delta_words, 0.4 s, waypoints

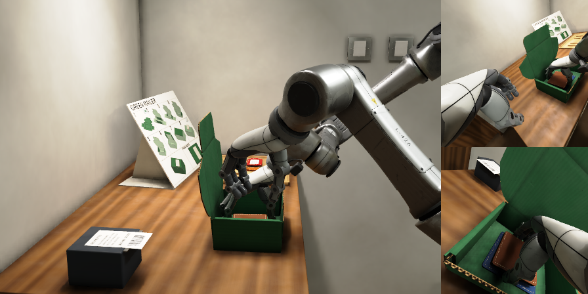R 67 434 1084, -1 100 1, -99 -1 12, 80, tips 11 2 134, 25 98 135, 7 99 135, -11 100 131. L 67 260 813, 6 96 27, 85 9 -52, 40, tips 14 -22 134, 25 -79 135, 7 -79 135, -11 -79 131. Base. Camera 463, 0 22 98, 100 1 0

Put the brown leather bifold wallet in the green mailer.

R down 8 away 2 tipaway 0 close 15t497516500i499492500m500496499r500497500 L right 0 open 1t500501500i500500500r500501500 B500500500
